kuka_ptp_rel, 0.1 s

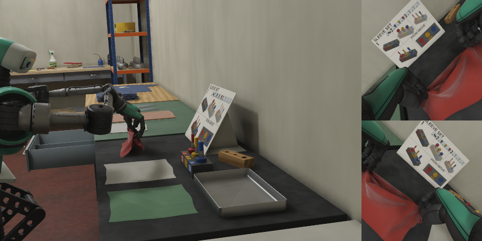R joints 93 13 -78 82 40 -91 77, 626 21 94, 4 -1 -100, 97 -22 4, 0, tips 20 55 117, 22 67 126, 5 43 121, -13 51 122, -28 54 109. L joints 99 44 -85 75 85 -53 3, 692 200 91, 3 -2 -100, -89 46 -3, 0, tips 17 -34 124, 21 -48 125, 3 -46 125, -12 -47 122, -28 -49 109. Torso joints 172. Base. Camera -170 -1778 526, 49 85 -19, 86 -50 -5

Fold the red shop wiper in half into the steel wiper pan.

R: PTP_REL {A1 1.61, A2 -0.39, A3 1.11, A4 0.17, A5 0.23, A6 -1.33, A7 -0.86}
R: GRIP(0.4)
L: PTP_REL {A1 1.36, A2 0.15, A3 0.87, A4 0.07, A5 0.99, A6 -1.34, A7 -0.76}
